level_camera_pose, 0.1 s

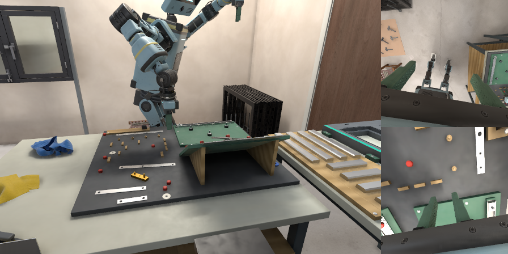R -99 362 914, -1 100 -1, -22 0 98, 29. L 301 -111 1543, 0 100 0, -11 0 -99, 110. Base. Camera 445, 0 38 93, 100 0 0
R475591478499600499478500598029 L575472636500600500489500401110 B500500500

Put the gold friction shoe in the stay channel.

B486467504
